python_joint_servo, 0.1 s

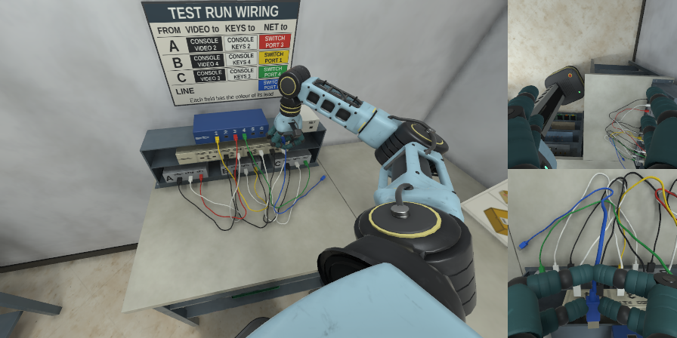R joints 54 75 -42 95 82 -103 -47, 452 -449 243, 1 -1 -100, 47 88 -1, 0, tips 19 -5 109, 19 6 109, -19 12 108, -19 -11 107. L joints 148 17 -146 40 -33 115 -17, 500 276 574, 0 0 -100, 91 -43 0, 112, tips 19 66 131, 19 -66 131, -19 -66 131, -19 66 131. Torso joints 763. Base. Head -38 45. Camera 117 -52 646, 56 -44 -71, -62 -79 0
right.servo_j([0.950, 1.314, -0.740, 1.660, 1.424, -1.800, -0.817])
right.gripper.move(0.000)
right.move_thumb(0.019, -0.005, 0.109)
right.move_index(0.019, 0.006, 0.109)
right.move_middle(-0.019, 0.012, 0.108)
right.move_ring(-0.019, -0.011, 0.107)
left.servo_j([2.578, 0.291, -2.544, 0.695, -0.584, 2.009, -0.300])
left.gripper.move(0.112)
left.move_thumb(0.019, 0.066, 0.131)
left.move_index(0.019, -0.066, 0.131)
left.move_middle(-0.019, -0.066, 0.131)
left.move_ring(-0.019, 0.066, 0.131)
torso.move(0.763)
base.move(0.000, 0.000, 0.000)
head.move(-0.664, 0.785)

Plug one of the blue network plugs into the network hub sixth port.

right.servo_j([1.017, 1.129, -0.772, 1.568, 1.314, -1.834, -0.769])
right.move_thumb(0.019, 0.007, 0.098)
right.move_index(0.019, -0.012, 0.092)
right.move_middle(-0.019, -0.003, 0.095)
right.move_ring(-0.019, 0.003, 0.095)
base.move(0.000, 0.000, 0.001)
